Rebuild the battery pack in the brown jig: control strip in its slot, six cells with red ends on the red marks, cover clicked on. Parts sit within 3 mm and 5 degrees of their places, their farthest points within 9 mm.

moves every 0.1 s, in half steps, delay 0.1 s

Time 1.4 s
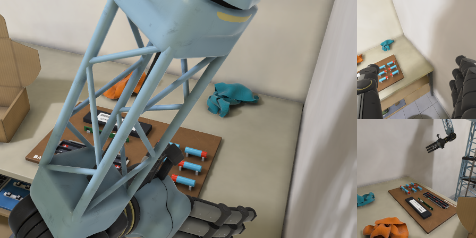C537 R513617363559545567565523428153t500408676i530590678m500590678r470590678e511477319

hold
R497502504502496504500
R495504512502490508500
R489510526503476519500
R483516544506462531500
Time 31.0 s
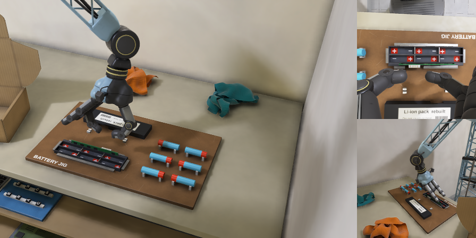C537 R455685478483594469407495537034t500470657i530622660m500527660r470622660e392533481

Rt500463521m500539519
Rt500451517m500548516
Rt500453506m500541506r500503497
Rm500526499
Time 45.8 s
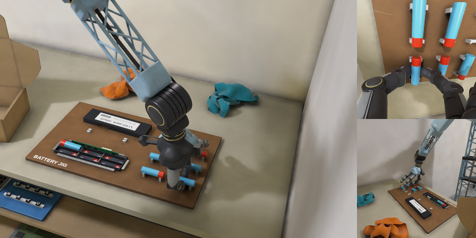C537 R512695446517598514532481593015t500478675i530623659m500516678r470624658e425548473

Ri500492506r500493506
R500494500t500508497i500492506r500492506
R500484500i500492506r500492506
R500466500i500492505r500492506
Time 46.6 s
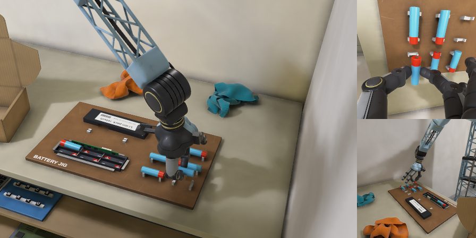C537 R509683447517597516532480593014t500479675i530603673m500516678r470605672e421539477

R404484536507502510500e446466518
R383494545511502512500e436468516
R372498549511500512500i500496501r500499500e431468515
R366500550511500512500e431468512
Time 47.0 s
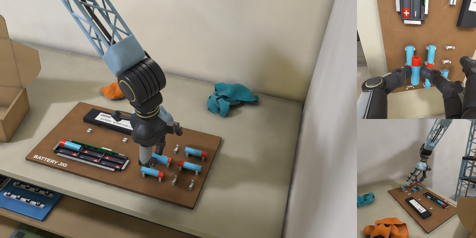C537 R487681455510597522534476591014t500479675i530596675m500516678r470599675e408532480

R364502551512500514500e432472509
R365502553512502514500r500498501e433472507
R370506550512500514500e434478504
R383510545511500512500e445488500
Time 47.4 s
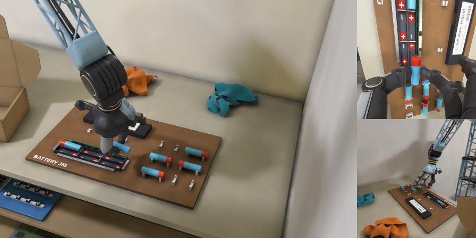C537 R459682466502595530537471588014t500479675i530594676m500516678r470598675e393526482

R405516535510500510500
R438518524
R466518514503500505500
R487512505
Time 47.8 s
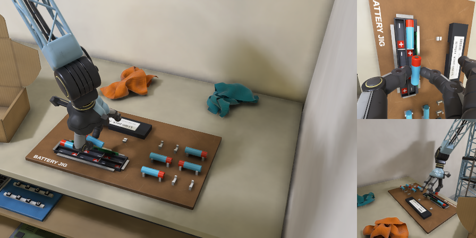C537 R444685472498594534538469587014t500479675i530594676m500516678r470597676e387526482

R497506499501500502500
hold
hold
hold
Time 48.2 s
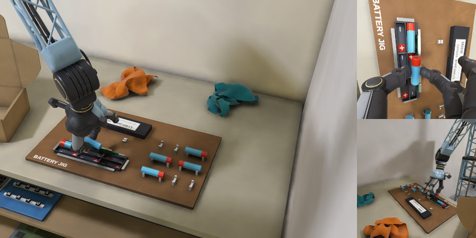C537 R444686472497594535538469587014t500479675i530594676m500516678r470597676e387527482

R503502501
R501504502
R499510503
R499514503
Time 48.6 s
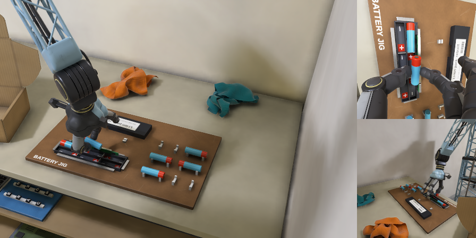C537 R444687472497594535538469587014t500479675i530594676m500516678r470597676e388527482

R501520502
R501524502e497526495
R500522500e497526495
R499516498
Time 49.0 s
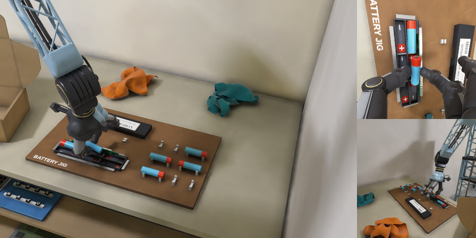C537 R444691473497594535538469587014t500479675i530594676m500516678r470597676e388532481

R504508498
R506504499
hold
R502500499
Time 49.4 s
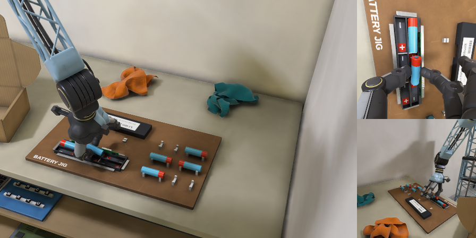C537 R445693472497594535538469587014t500479675i530594676m500516678r470597676e389533481

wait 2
Rt500504499m500494498
R502500499t500499500m500499500
Rm500501500
Rt500499500
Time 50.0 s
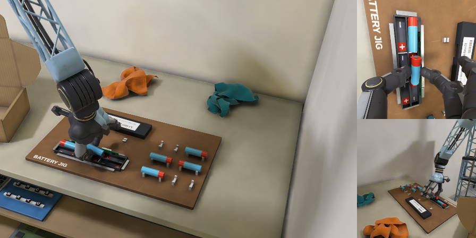C537 R445693472497594535538469587016t500478675i530594676m500517678r470597676e389533481

Rt500499500m500501500
Rt500499500i500502499m500501500r500502499
R500498500t500496500i500504498m500504500r500504498
R500496500t500497500i500514493m500506500r500515491
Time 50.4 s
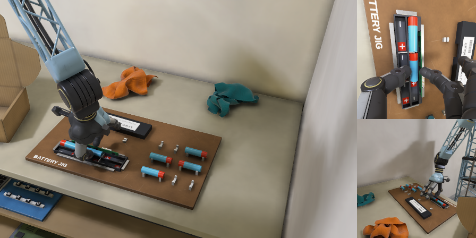C537 R445693472497594535538469587018t500477675i530595676m500518678r470597676e389533481

R500486500i500522488r500520488
R502476499i500520488r500519487
R506462499i500514490r500513490
R516456496499498498500i500509493r500508493e500470504
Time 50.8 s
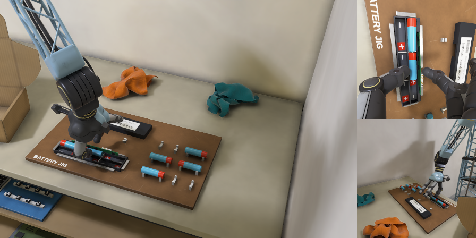C537 R445689472497594535538469587026t500474675i530616664m500523678r470618663e389529481

R542460493498498496500i500506495e512474505
R569474488494498494500i500504497e529490503
R602488483491500491500r500502499e553502501
R626496480489498488500e563514498
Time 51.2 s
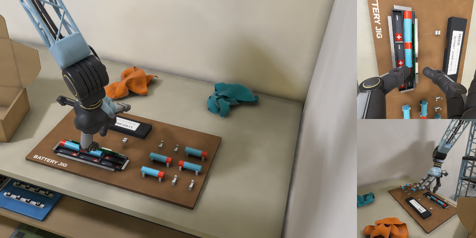C537 R455682470500595533536470588027t500474675i530623658m500524678r470624658e394526482

R640498477488498486500i500501499e568522495
R641498476488498486500e567522493
R642498477488498486500e572522490
R641502476488498486500e573524488
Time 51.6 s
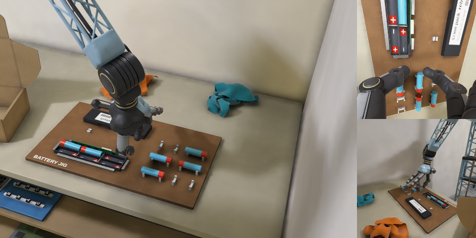C537 R483682466507597525533474591027t500474675i530624657m500524678r470625657e409530481

R633508478488498486500e565530485
R621512480491500487500e561532483
R592516484493500490500e546530484
R562520489495500491500
